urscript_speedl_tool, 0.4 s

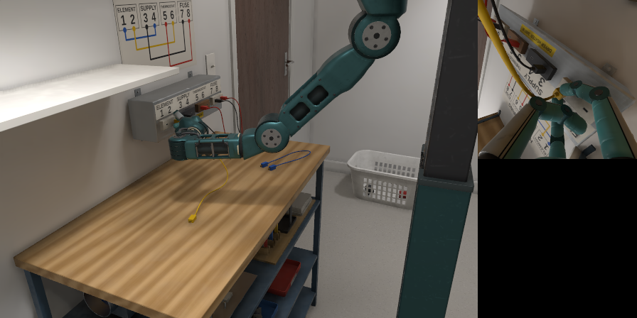R -209 397 1291, -41 -1 91, -91 0 -41, 20, tips 0 29 104, 12 7 148, -11 6 149. Base. Camera 603, -1 39 92, 100 4 0

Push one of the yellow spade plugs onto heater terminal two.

speedl(in_tool([0.004, -0.006, -0.005, 0.02, 0.00, -0.01]), a=5)
rq_move(246)
set_thumb([0.000, 0.000, 0.004])
set_index([0.000, 0.000, 0.000])
set_middle([0.000, 0.000, 0.000])
set_base([0.000, 0.000, 0.000])
